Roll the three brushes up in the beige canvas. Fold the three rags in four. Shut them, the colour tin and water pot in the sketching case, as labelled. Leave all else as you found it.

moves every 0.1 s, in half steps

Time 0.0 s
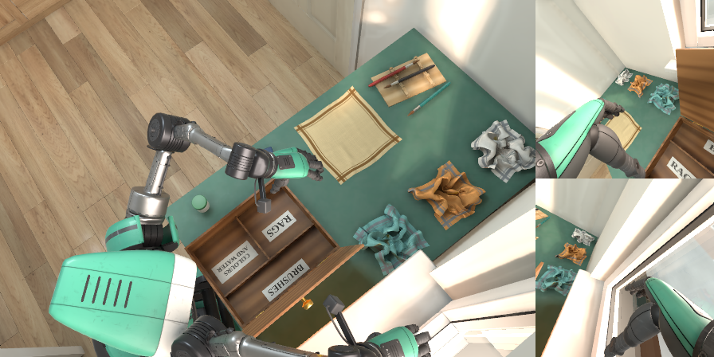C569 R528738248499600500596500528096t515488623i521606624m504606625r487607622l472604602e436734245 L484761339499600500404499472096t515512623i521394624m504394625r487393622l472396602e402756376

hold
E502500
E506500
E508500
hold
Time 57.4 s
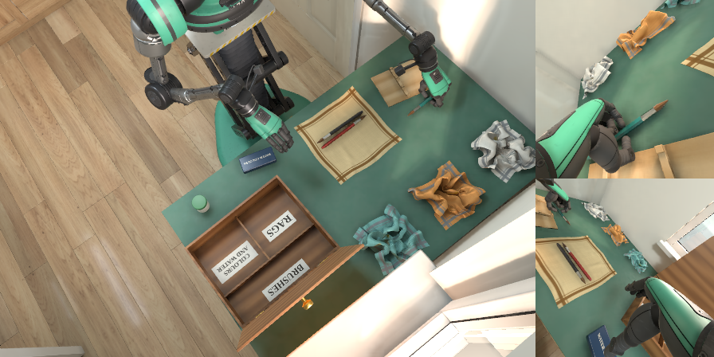C569 R465811398500600500583500444096t515488623i521606624m504606625r487607622l472604602e377804437 L593852440500600500441500581006t517469607i518438608m507457574r490460566l479461559e526790523

Li500505500
Lt500498500i500505500
Lt501497500i501505500
Lt500501500i500501500
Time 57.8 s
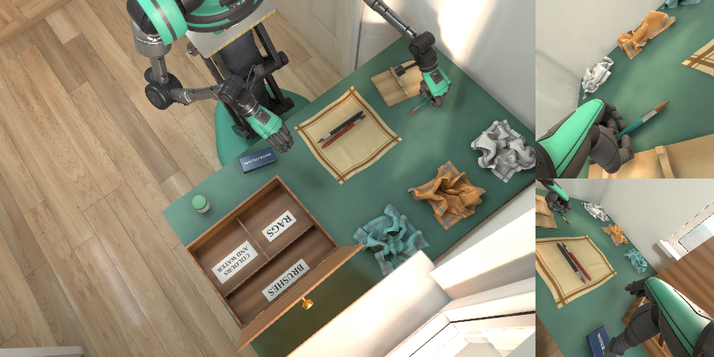C569 R465811398500600500583500444096t515488623i521606624m504606625r487607622l472604602e377804437 L593852440500600500441500581002t517467607i518442608m507457574r490460566l479461559e526790523

Lt501499498i501502498m500500499r500500499
Lt500497498i500503498m500500497r500500497l500500497
hold
Li500503499m500500497r500500497
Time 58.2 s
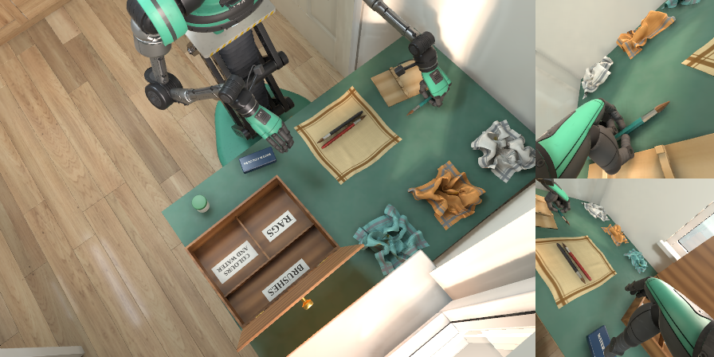C569 R465811398500600500583500444096t515488623i521606624m504606625r487607622l472604602e377804437 L593853440500600500441500581001t517466606i519443607m507457572r490460564l479461557e526791523

Lt500497499i500504499m500500497r500500497l501499498
Li501504499m500500497l501499498
Lm500500497r500500497l501499498
Lm500500497r500500497l500500498
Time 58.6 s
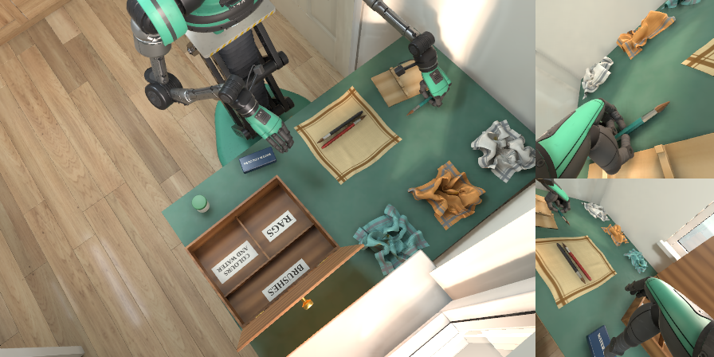C569 R465811398500600500583500444096t515488623i521606624m504606625r487607622l472604602e377804437 L593852440500600500441500581001t517466606i519443608m507457568r490460561l479460555e526791523

L498494501
L498486501t500496498m500500497r500499498l500499498
L503480500
L503480500
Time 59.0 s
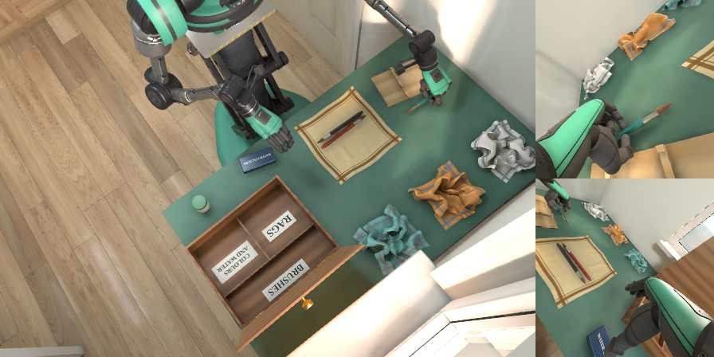C569 R465811398500600500583500444096t515488623i521606624m504606625r487607622l472604602e377804437 L593850440500600500441500581001t517466606i519444608m507456565r490459558l479459552e527790524

L500478500m500499499r499499499
L496476498
L486464496
L472450492
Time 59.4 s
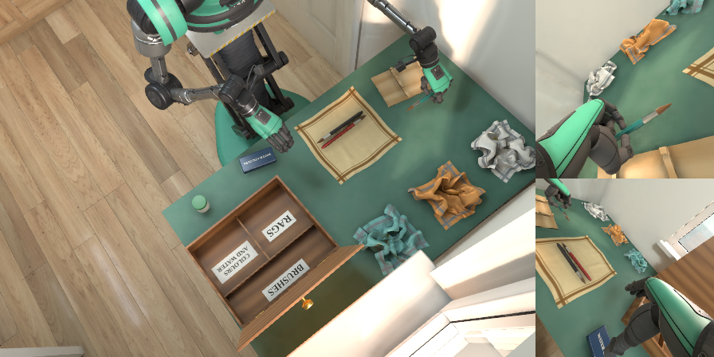C569 R465811398500600500583500444096t515488623i521606624m504606625r487607622l472604602e377804437 L593846440500600500441500581001t517466606i519443608m507456564r490458558l479458552e527790526

L456450487
L442460483
L435472481
L434478480
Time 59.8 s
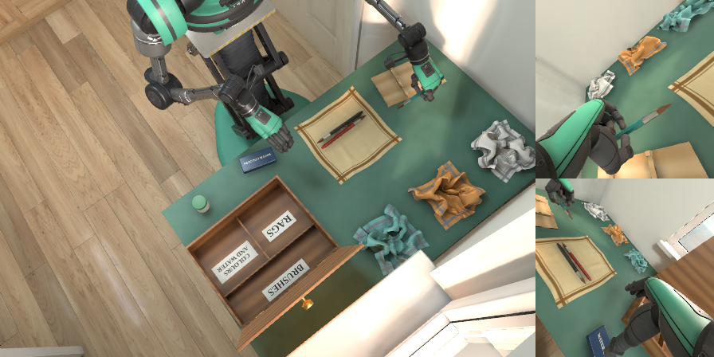C569 R465811398500600500583500444096t515488623i521606624m504606625r487607622l472604602e377804437 L581837437501600500441500581001t517466606i519443608m507456564r490458557l478458552e525791530

L432484481
L429486481
L429490481
L429492481
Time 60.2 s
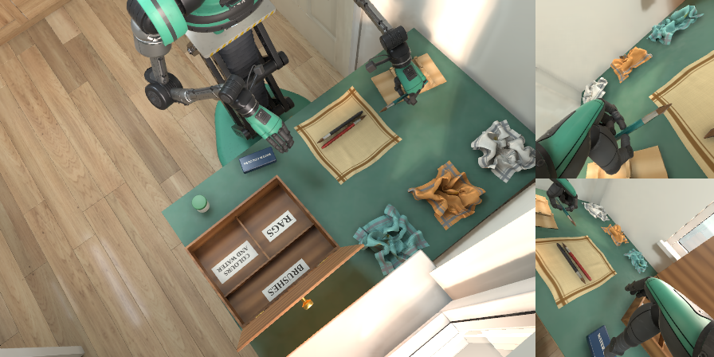C569 R465811398500600500583500444096t515488623i521606624m504606625r487607622l472604602e377804437 L567834433501600500441500581001t517466606i519443608m507456564r490458557l478458552e521794531

L431494482
L429496481t501497499i500504498r500499500
L429498481
L429502484
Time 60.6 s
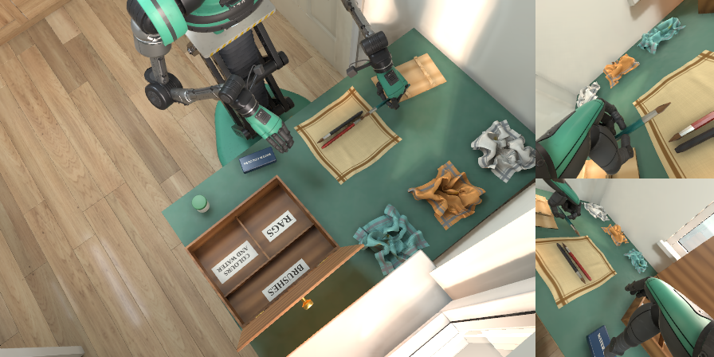C569 R465811398500600500583500444096t515488623i521606624m504606625r487607622l472604602e377804437 L552833429500600500441500581001t517466606i519444608m507456564r490458558l479458552e516797530

L429504484
L429504484
L429508484
L429510484
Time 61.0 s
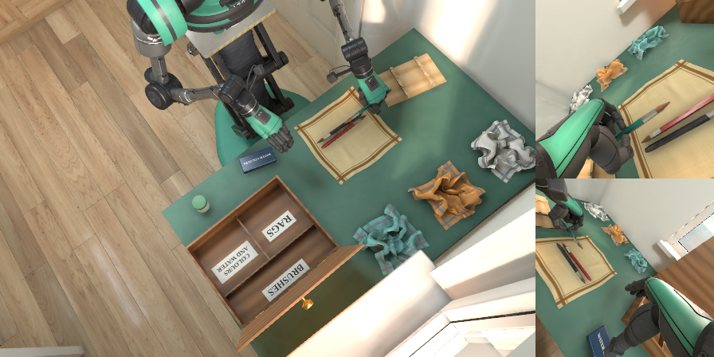C569 R465811398500600500583500444096t515488623i521606624m504606625r487607622l472604602e377804437 L540833426500600500441500581001t518466606i519444608m507456564r490458558l479458552e510801529

L432514484
L432518484
L433526485
L434532487
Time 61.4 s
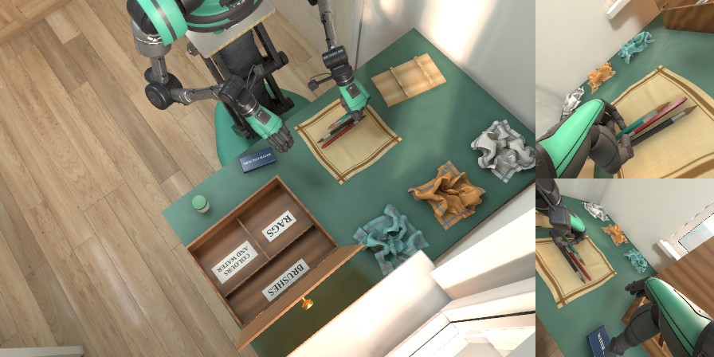C569 R465811398500600500583500444096t515488623i521606624m504606625r487607622l472604602e377804437 L525837423500600500441500581001t518466606i519444608m507456564r490458558l479458552e504803527

L447544490
L461550494
L479536497
hold
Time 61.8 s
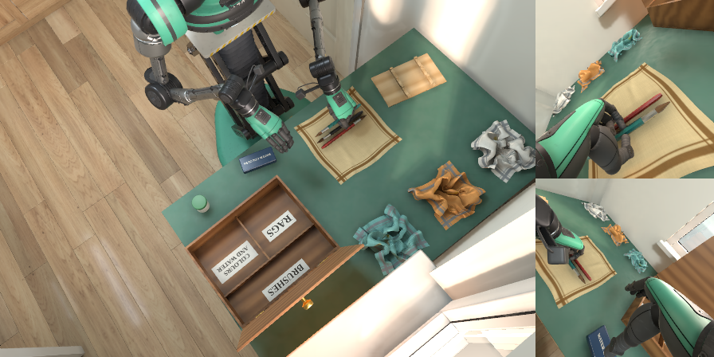C569 R465811398500600500583500444096t515488623i521606624m504606625r487607622l472604602e377804437 L515846421500600500441500581001t518466606i519444608m507456564r490458558l479458552e498805527

hold
hold
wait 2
L501498502
hold
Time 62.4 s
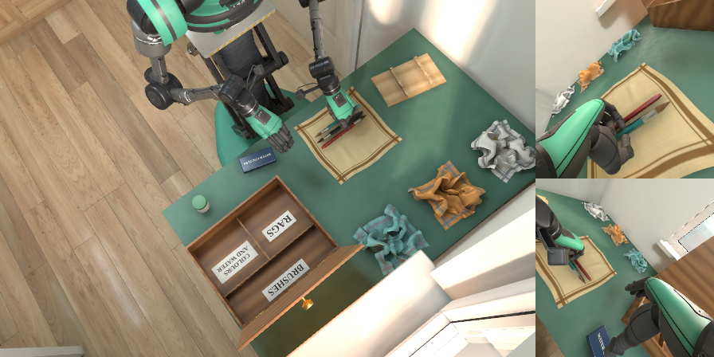C569 R465811398500600500583500444096t515488623i521606624m504606625r487607622l472604602e377804437 L515846421500600500441500581001t518466606i519444608m507456564r490458558l479458552e498805527

L501500502
hold
hold
L500506500
L500512500
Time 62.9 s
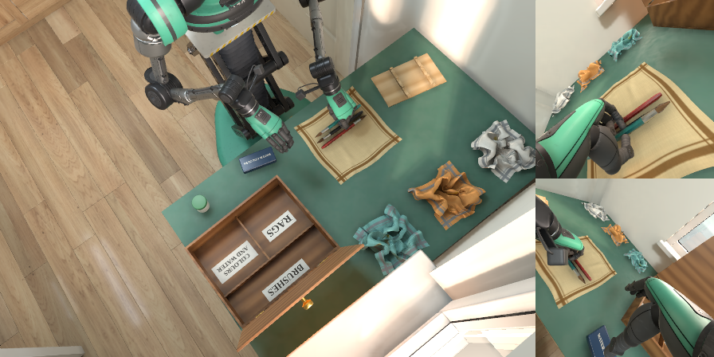C569 R465811398500600500583500444096t515488623i521606624m504606625r487607622l472604602e377804437 L515846421500600500441500581001t518466606i519444608m507456564r490458558l479458552e498805527

L500516500
L500516500
hold
Lt501497499i501503499
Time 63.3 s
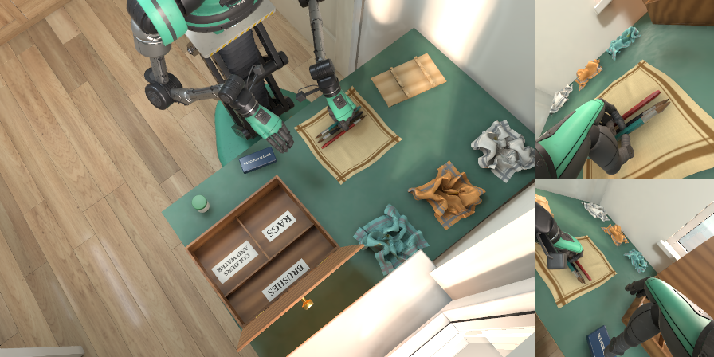C569 R465811398500600500583500444096t515488623i521606624m504606625r487607622l472604602e377804437 L515849421500600500441500581001t518466606i519444607m507456564r490458558l479458552e498805527

Lt500499500i500501500
Lt500501500i500499500
Li500498500
Lt500502500i500498500
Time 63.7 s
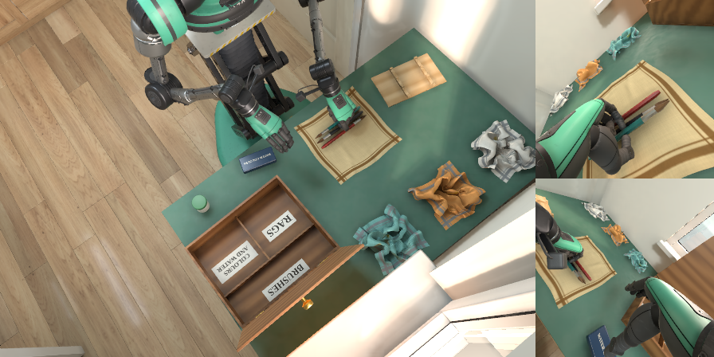C569 R465811398500600500583500444096t515488623i521606624m504606625r487607622l472604602e377804437 L515849421500600499441501581003t518467607i519443607m507456564r490458558l479458552e498805527

Lt500503501i499497501
Li499497501
Lt500501499i499496501
Lt500499499
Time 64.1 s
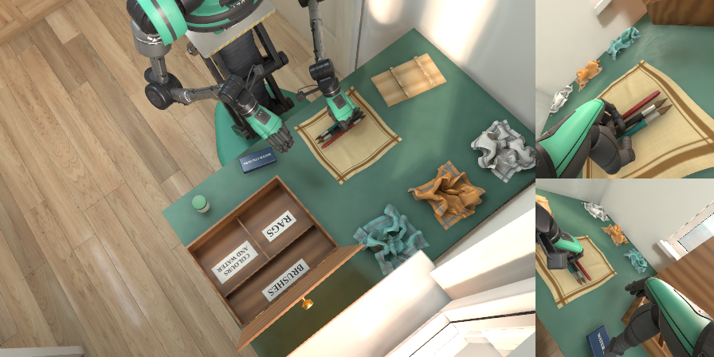C569 R465811398500600500583500444096t515488623i521606624m504606625r487607622l472604602e377804437 L515849421500600499441501581007t518470607i518441607m507456564r490458558l479458552e498805527

L500490500
L500478500
L502470499i500498501m500500502r500501501l500501501
L500470500i500499500m500501505r500500503l500502504
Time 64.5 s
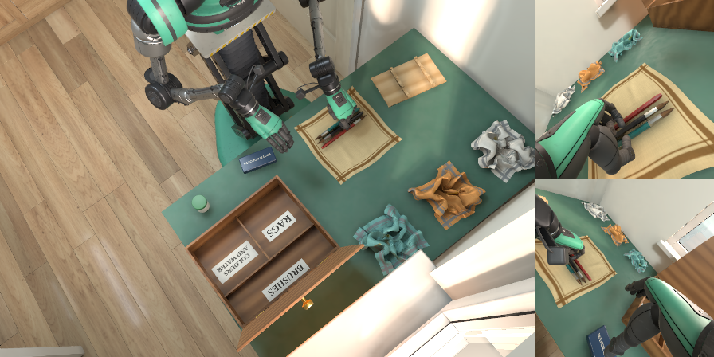C569 R465811398500600500583500444096t515488623i521606624m504606625r487607622l472604602e377804437 L515845421500600500441500581007t518469607i518438608m507456565r490458558l478459553e498805527

L500480500m500500506r500500504l500501503e510498497
Lm500500506r500500504l500501503
Lm499500505r500500503l500500503
Ll500500502
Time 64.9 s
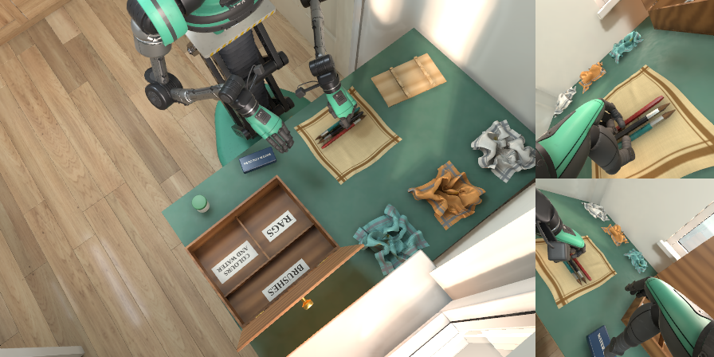C569 R465811398500600500583500444096t515488623i521606624m504606625r487607622l472604602e377804437 L515843421500600500441500581007t518469607i518437608m507456572r490458562l478460556e499805526

Li500501500r500500502
Lm500500501l501500501
R510512512500502500500 L505488512500502500500m500500501
R530532533500506500500 L514468533500508500500r500501501
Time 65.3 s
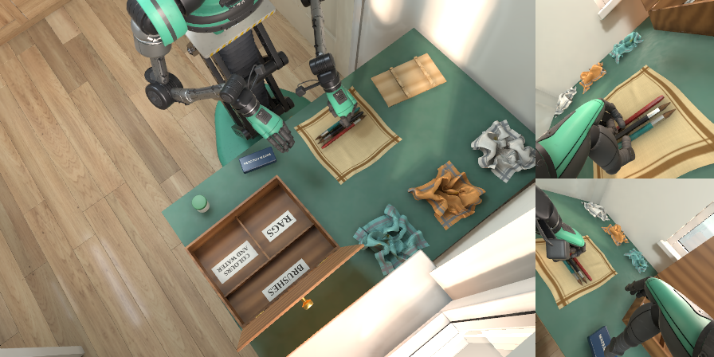C569 R466812399500600500582500443096t515488623i521606624m504606625r487607622l472604602e377804438 L516842423500600500442500581007t518469607i518438608m506457574r490458564l479460558e500805527

R545548548500510500500 L525460555500514500500l500500501
R550554554500510500500 L528466568500516500500r500501501
R549554556500510500500 L529478572500516500500r500501501l500501501
R548554554500510500500e518504516 L529488572500516500500
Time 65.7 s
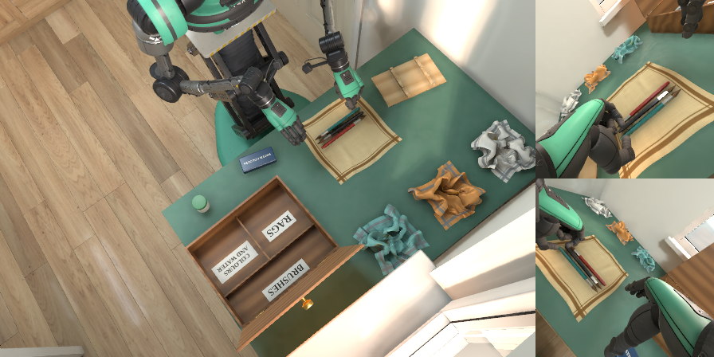C569 R477823410500600500578500438096t515488623i521606624m504606625r487607622l472604602e381807445 L522835436500600499451501587006t518469607i518438608m506457574r490460566l478461559e506800540

R549554553500510500500e518502503 L530496574501514502500
R549554550500508500500e520500493 L529502575503514500500
R537542542500506500500e516500492 L523502559502512499500
R519520523e506498492 L512500529
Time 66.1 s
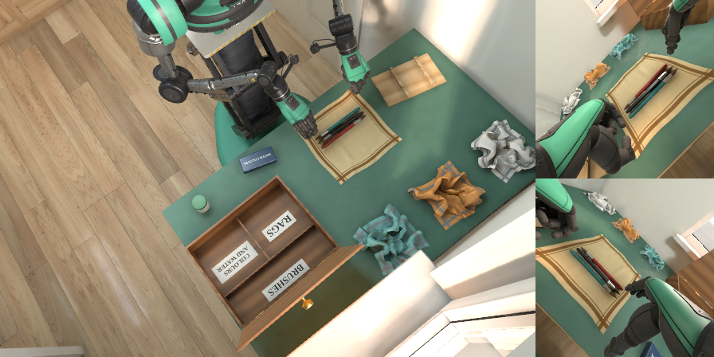C569 R485832419499600500575500434096t515488623i521606624m504606625r487607622l472604602e385807444 L527836449501600500459500591006t518469607i518438608m506457574r490460566l478461559e511791556

hold
L499500498501500502500
hold
L500500500500500500500
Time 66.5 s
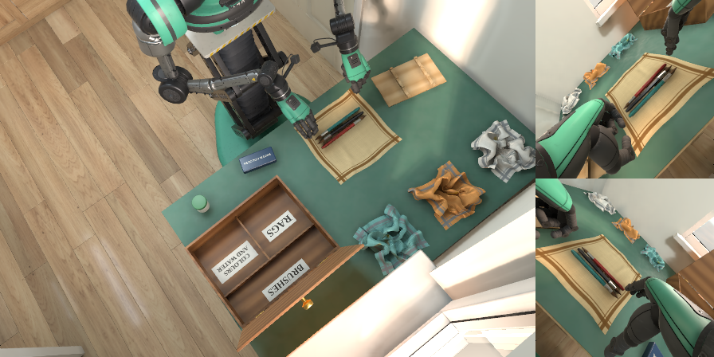C569 R485833419499600500575500433096t515488623i521606624m504606625r487607622l472604602e385807444 L527836450500600500460500592006t518469607i518438608m506457574r490460566l478461559e512790557

Lt500500501i500499502m500500501
Lt500506508i499490511m500499512
Lt501522517i499476517m499490532
Lt499535516i502464513m498462547
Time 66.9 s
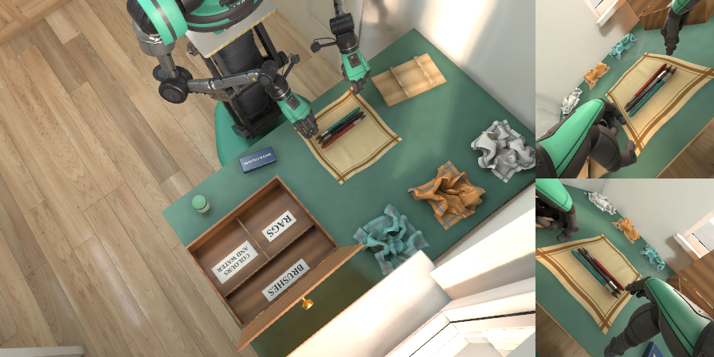C569 R485833420499600500575500433096t515488623i521606624m504606625r487607622l472604602e385807444 L527836450500600500460500592029t518481620i517421623m505454596r490460566l478461559e512790557

Lt498535508i506468505m500440538
Li505481499m500447519
Lt498510499i504493499m502473503
Lt499505499m501490499
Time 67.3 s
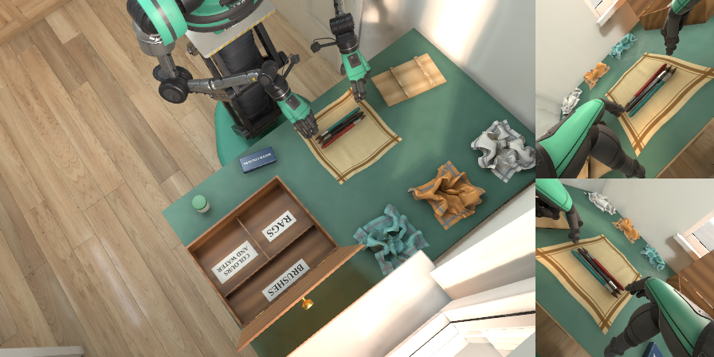C569 R485833419499600500575500433096t515488623i521606624m504606625r487607622l472604602e385807444 L527836450500600500460500592096t516511623i523394624m506397625r490460566l478461559e512790557

hold
Li501500500
Ri501500500r500494501l500499501
Ri502500500m501500500r500467498l502482507
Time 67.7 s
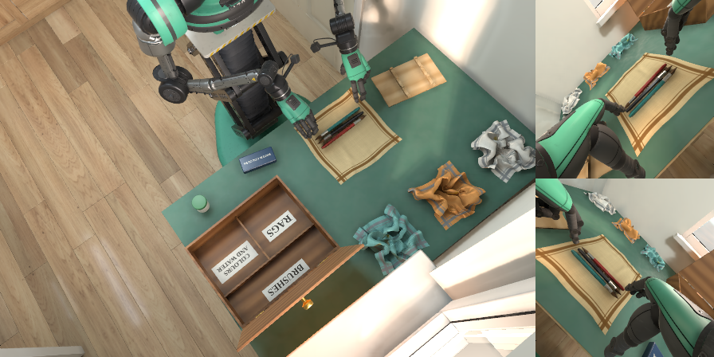C569 R485833419499600500575500433096t515488623i521606624m504606625r488606622l472604602e385807444 L527836450500600500460500592096t515512623i524395625m506394625r490460566l478461559e511790557

Rm502500500r502438474l505451500
Ri502500500r502444453l507437474
Rr503468451l505455454
Rr502492471l503483458
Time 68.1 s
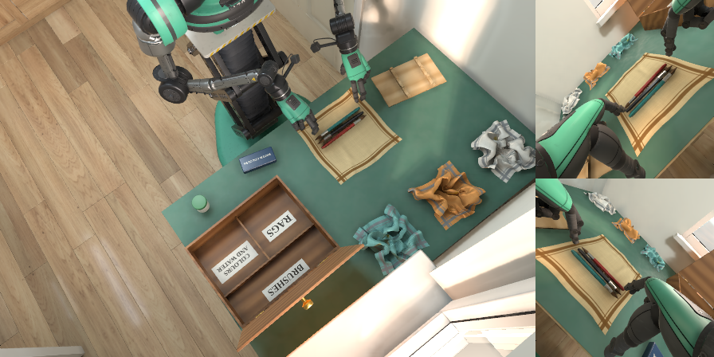C569 R485833419499600500575500433096t515488623i524605624m506606625r490540575l478538573e385807444 L527836450500600500460500592096t515512623i524395625m506394625r490460566l478461559e511790557

Rl500499479
Rr500500498l501500496
R500502500t500504501i500493501m500496500r500501496l501500498 L500500500t500491502i500505501m500506501
R502506499t500510501i500487501m500490500 L500504500t500485502i500510501m500511501
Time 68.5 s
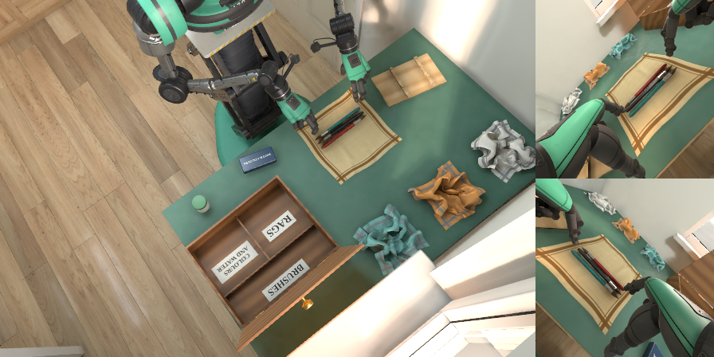C569 R485833419499600500575500433096t515490624i524601625m506604625r490540568l479538561e385807444 L527836450500600500460500592095t515508624i524399626m506397625r490460566l478461559e512790557

R503510500t500511501i500486501m500488500l500501498 L499506498500502500500t500485501i500511500m500513500
R503510500t500512500i500488500m500488500 L500508497t500489500m500511500
R501510502t500512500i500489500m500488500 L500508497t499491500i500507499m500511500
R501512502500498500500t500513500i500489500m500488500 L500508500t499489500i500511500m500512500
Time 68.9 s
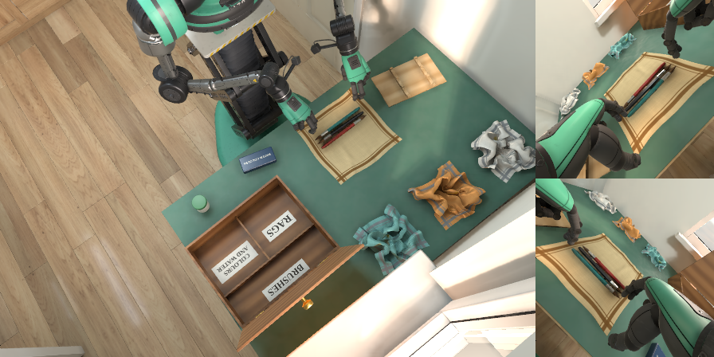C569 R486835419499600500575500433070t515503624i524587626m506591625r490540566l479539560e385807444 L527837449500600500461500592070t515494625i524409625m506410626r490460566l478461559e511790557

R503512503t500514500i500489500m500488500 L500508500500502500500t500488500i500512500m500512500
R504510502t500512500i500488500m500488500 L500508500t500491500i500512500m500512500
R503510500t500510500i500495500m500488500 L500508497t500491500i500512500m500512500
R503510500500498500500t500508500i500494500m501495500 L500508497t500493500i500505500m500505500
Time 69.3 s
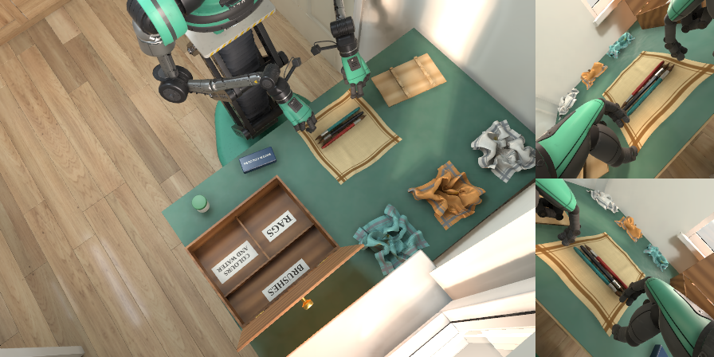C569 R486838420499600500575500434041t515518624i524573626m506576625r490540566l479539560e385807444 L527839449500600500461500592042t515482625i524424626m506425626r490460566l478461559e511790557

R501512502t500502500m501495500 L500508497500502500500t500497500i500505500m500504500
R501510502t500503500 L500508500i500502500
R501510502t500503499i500497499m500497499r500500499 L500508500t501494498i500506499m500506498r500500499l501500499
R503510500500498500500t499500500i500500499m500499500 L499508498t500498500i500501500m500501500r500500501l501500500
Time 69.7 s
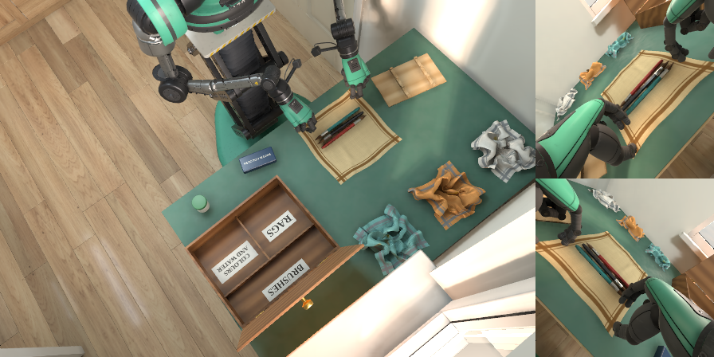C569 R487840420499600500576500435031t515523624i524569625m507570625r490540566l479539560e385807445 L527841449500600500462500593030t515476624i524431625m506431625r490460565l479461559e511790556

R503512500t500501500 L499508498500502500500t500499500
R503510500i500501500 L499508498r500500501
R503510500 L500508500
R503510503502498499500i500500501 L499508498
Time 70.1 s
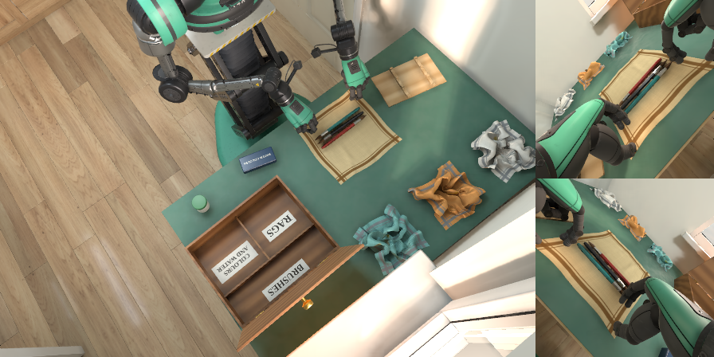C569 R487843420499600500576500436032t515523624i524570625m507571625r490540566l479539560e385807445 L527843449500600500463500593032t515477625i524429625m506430626r490460566l479461559e511791556

R501510502 L500508497500502500500
R501510502500498500500 L500508497
R503510500 L502508499
R503510500 L500508500500502500500
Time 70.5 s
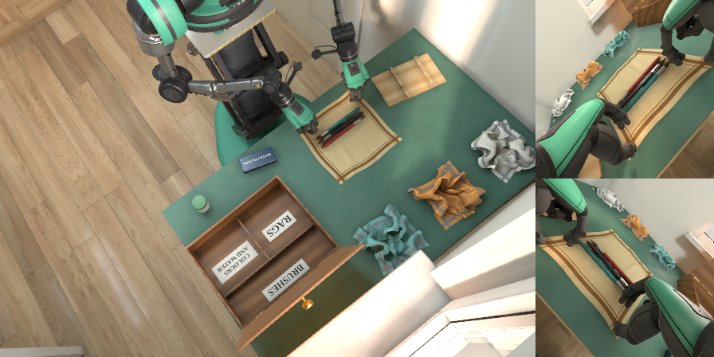C569 R488845421499600500577501437032t515523624i524570626m507571625r490540566l479539560e385807445 L527844448500600500464500593032t515477625i524429625m506430626r490460566l479461559e511791555

R503510500 L500506500
hold
hold
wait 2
R500504500 L499504498
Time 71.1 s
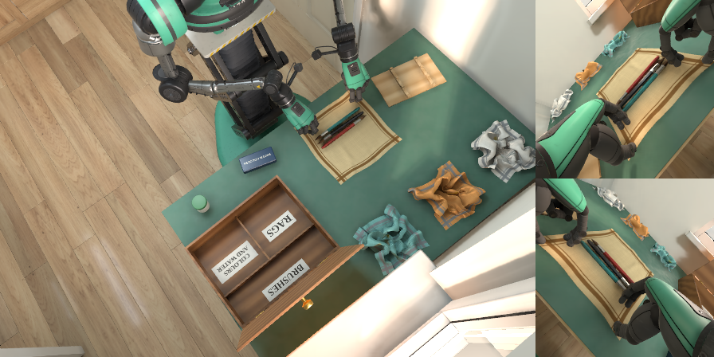C569 R488846421499600500577501436032t515523624i524570626m507571625r490540566l479539560e385807445 L527845448500600500465500594032t515477625i524429625m506430626r490460566l479461559e511791555

R500510500500498500500 L499510498
R500512500 L499512498
R500512500 L500512500
hold
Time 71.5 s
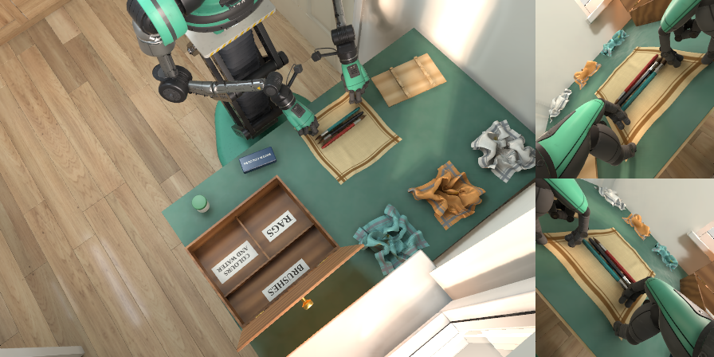C569 R488848421499600500578501437032t515523624i524570626m507571625r490540566l479539560e385807445 L527847448500600500465500594032t515477625i524429625m506430625r490460566l479461559e510792555

hold
hold
hold
Rt500502500i500497500m500498500 Lt500497500i500501500m500501500
Rt501508499i499495499m499496499r500500499l500500498 Lt500492499i500503500m500503499r500500498l500500499
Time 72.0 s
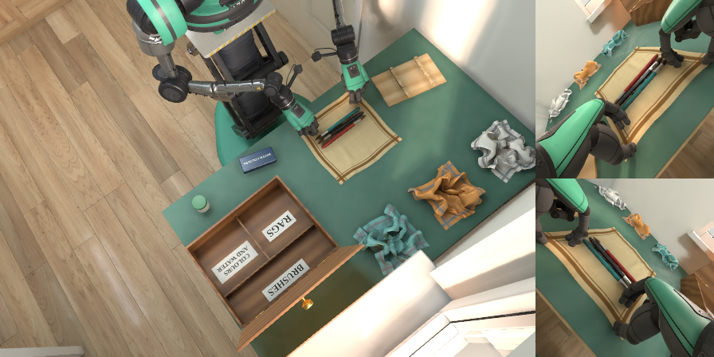C569 R488848421500600500578500437030t515524624i524570626m507570625r490540566l479539560e385807445 L527847448500600500465500594031t515476625i524430625m506430625r490460566l479461559e510792555

Rt501514497i499492498m499493498r500500497 Lt501488497i500505499m500505498r500500497l500500497
Rt501514497i499492498m500494498l501500497 Li499506499m500505499
Rt501512496i500493498m500494498r500500497 L498504501t501489497i499508498m500506498r500500497
Rt500506498i500496499m500496499r500500497l501501497 Lr500500497l501499497
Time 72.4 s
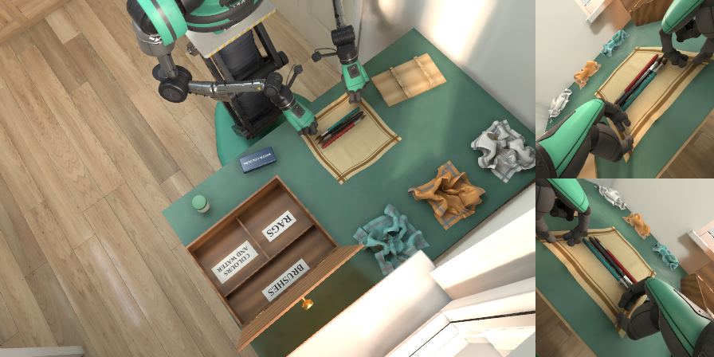C569 R488848421499600500578501437007t516539621i523560623m506562623r490540562l479539557e385807445 L527848448500600500465500594012t516463621i523434625m506437623r490460563l479461557e510792555

Rt500504499i500497499m500496499 Lt501489497i499510498m500506498r500500497
Rt499490504i501505502m500504502r500500504l500500503 Lt499509503i500498501m500497502r500500504l500500503
Rt499496502i500502501m500501501r500500503l500499503 Lt499502501i500501500m500501501r500499503l500500503
Rt499490503i501505502m500504502r500500505l500499504 Lt498513504i501497502m500496503r500500502l500500502
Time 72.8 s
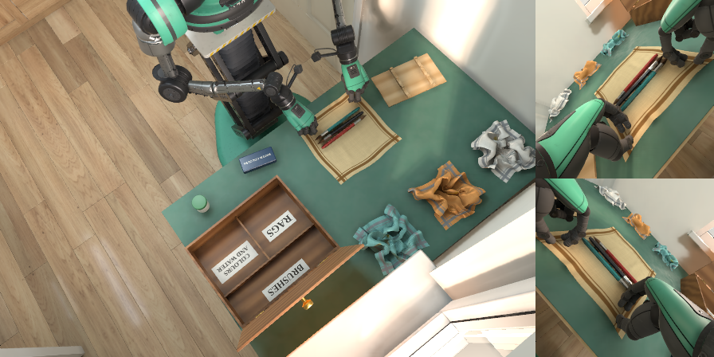C569 R488848421500600500578501437012t515535623i523562624m506563624r490540564l479539558e385807445 L527848448500600500465500594011t516464622i523438624m506438624r490460564l479461558e510792555

Rt499496501i500500501m500500501 Lt499505502i501498501m500500501r500500502l500500502
Rt500500501i500501501m500501501r500500501 Lt500502501
Rt501508498i499497499m500497499r500500498l500500498 Lt501492498i500501500m500504499r500499499l501500500
Rt501514496i499495498m500494498r500500497 Lt501488497i500504499m500506498r500500497l501500497
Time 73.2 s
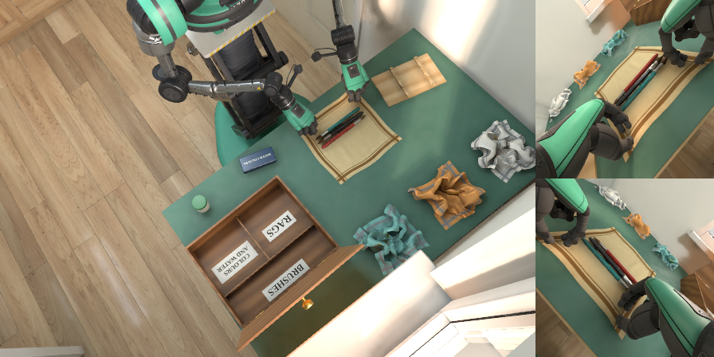C569 R488848421500600500578500437013t515534624i523563625m506563625r490540566l479539559e385807445 L527848448500600500465500594012t515465623i523438625m506438625r490460566l479461559e510792555

Rt501514496i499494498m500494498r500500497l501500497 Lt501488496
Rt501514495i499493498m500493497r500500497l501501497 Lt501488496i499507498m500506498r500500497
Rr500500497 Lt501494498i499505499r500500497l500500498
Rt499487504i501505502m500505502r499500503l500500503 Lt499513504i500498501m500496502r499500504l500500503
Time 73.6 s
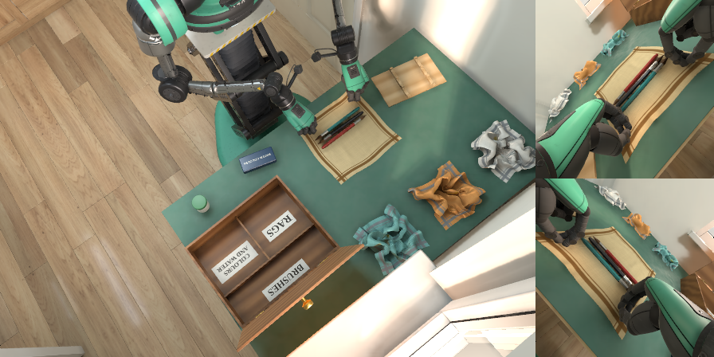C569 R488848421499600500578501437000t516548620i522557623m506556622r491540561l479540555e385807445 L527848448500600500465500594000t517452620i523441624m506445623r491460561l479461555e510792555

Rt499493503i501503501m500503502r499500503l500499503 Lt499508504i500498501m500498502r499500504
Rt499489504i501503501m500503503r500500504l500499504 Lt498511504i501498501m500497502l500500504
Rt500497501m500501501 Lt499503501i501498501
Rt501506498i500497499m500497499r500501499l500501499 Lt500496499i500501500m500502499r500499499l500500499
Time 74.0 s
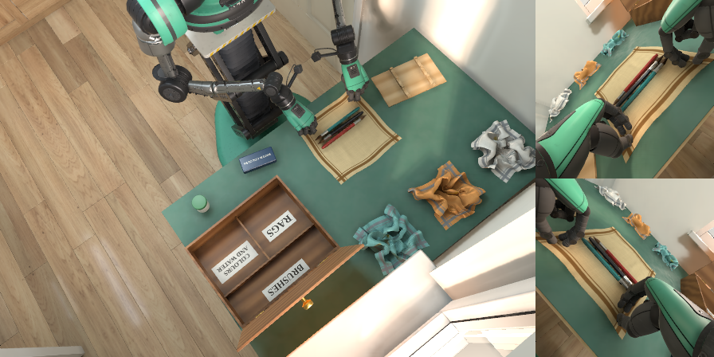C569 R488848421500600500578500437007t515538623i523560625m506560625r490540565l479539559e385807445 L527848448500600500465500594005t515461624i523440625m506442625r490460566l479461559e510792555

Rt502516495i499493498m500493497r500500497l500500497 Lt501490497i499504499m500505498r500500497l500500497
Rt503524490i498488496m499489495 Lt502483493i499508497m500509496
Rt502519491r500500497l501500497 Lt502482492i499509497m500509496r500500497l501499497
Rt499489504i501503502m500503503r500500503l500500503 Lt501488494m500506497r500500497l501499498
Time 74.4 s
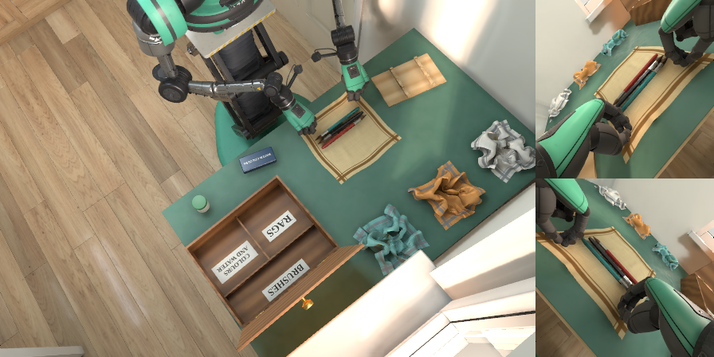C569 R488848421500600500578501437000t516549620i523557624m505554622r490540562l479539556e385807445 L527848448500600500465500594000t517451620i523443624m506447623r490460562l479460556e510792555

Rt499489504m501505503 Lt498511504i501497502m500497503r500500504l500500503
Rt500500501i500498499m501499500r500500502l500500502 Li500500502l500501504
Rt499497502i500499501m500499501r500500501l500500501 Lt498507504i500501501m500500502r500500504
Rt500501501i500497500m500496500 Lt499500502i500503501m500504501
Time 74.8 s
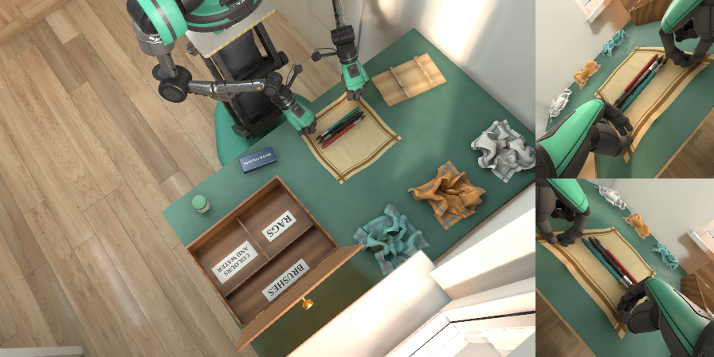C569 R488848421500600500578500437000t515543623i523557625m506555625r490540565l479539559e385807445 L527847448500600500465500594001t515461624i523444625m506446625r490460566l479461559e510792555

Rt500500502m500497501 Lt500496500i501504500m500505500
Rt500503500i500496500m500496500 Lt500494500i501505500m500505500
Rt500504500i500496500m500496500 L498504501t500494500i500506500m500506500
Rt500505500i500496500m500495500 Li500501500
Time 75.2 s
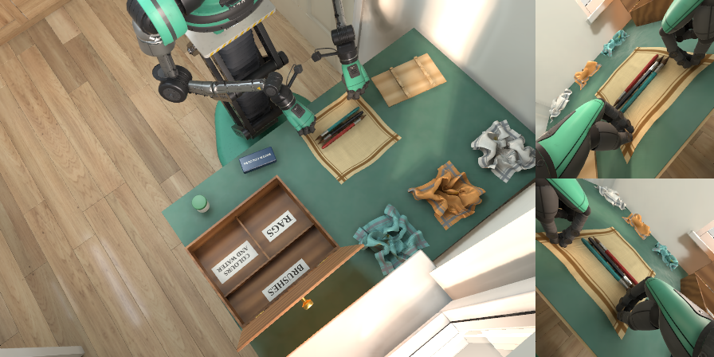C569 R488848421500600500578501437000t515543625i524553625m506552625r490540566l479539559e385807445 L527847448500600500465500594000t515458625i524447626m506450626r490460566l479461559e510792555

Ri500495500m500495500 Lt501491496i498505498m499505497
Ri500495499m500495499 Lt502478492i497512496m498512494r500500497l500499498
Rt500505499m500498499 Lt503468485i495517493m498517490l501500497
Rt501516494i498494497m499493496r500500499l500500499 Lt503468485i495517493m499517490r500500497
